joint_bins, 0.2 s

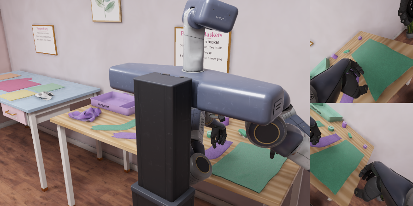R joints 64 59 -87 131 40 -87 50, 397 -155 187, -2 6 -100, 99 14 -1, 34, tips 15 22 125, 21 71 125, 4 71 125, -12 72 122, -27 74 109. L joints -91 44 91 128 -27 -86 -31, 394 90 149, -1 -6 -100, -99 16 0, 33, tips 15 -24 125, 21 -71 125, 4 -71 125, -12 -72 122, -27 -74 109. Torso joints 609. Base. Camera -668 -458 751, 71 62 -32, 65 -76 -2

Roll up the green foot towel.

118 116 101 122 99 138 141 91 128 128 128 128 128 128 128 128 128 128 128 128 128 128 128 111 119 153 122 143 144 130 92 128 128 128 128 128 128 128 128 128 128 128 128 128 128 128 129 128 128 128
